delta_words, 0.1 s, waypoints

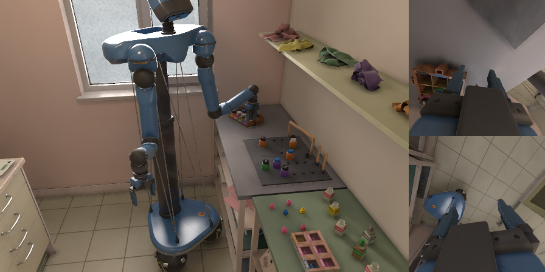R -306 955 1078, 0 100 -7, -70 -5 -71, 94. L 321 973 1924, 0 100 0, -82 0 -58, 54. Base. Camera 1947, -1 50 87, 100 2 0

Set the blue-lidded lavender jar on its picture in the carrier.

R right 1 near 1 tipaway 0 L right 20 near 100 tipaway 0 B500500500
